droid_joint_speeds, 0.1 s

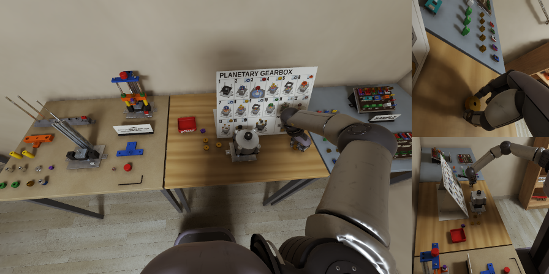R joints 94 47 40 64 88 76 -39, 470 -445 16, 0 0 -100, -51 -86 0, 12, tips 13 22 105, 13 57 106, 5 37 62, -9 34 55. Torso joints 808. Base. Camera 122 -7 669, 55 -4 -83, -7 -100 0

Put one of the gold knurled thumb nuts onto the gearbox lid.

[0.29, 0.15, -0.07, 0.33, -0.15, 0.06, -0.05, 1.00, 0.000, 0.000, 0.000, 0.000, 0.000, 0.000, 0.000, 0.000, 0.000, 0.000, 0.000, 0.000, 0.000, 0.000, 0.000, 0.00]
